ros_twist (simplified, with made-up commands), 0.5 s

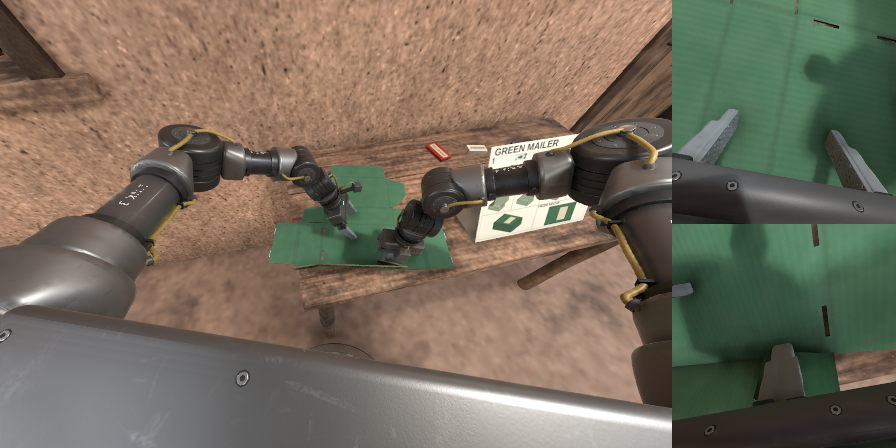R 446 -96 33, -2 20 -98, 11 -97 -20, 0. L 571 17 18, 4 -51 -86, -100 -8 0, 95. Base. Head 8 55. Camera 119 11 650, 57 8 -82, 14 -99 0

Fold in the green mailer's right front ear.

right_twist: {linear: {x: 0.066, y: -0.096, z: 0.066}, angular: {x: 0.02, y: -0.11, z: 0.60}}
right_gripper: {position: 0.000}
left_twist: {linear: {x: 0.000, y: 0.000, z: 0.000}, angular: {x: 0.00, y: 0.00, z: 0.00}}
left_gripper: {position: 0.096}
cmd_vel: {linear: {x: 0.000, y: 0.000}, angular: {z: 0.000}}
head: {pan: 0.00, tilt: 0.00}
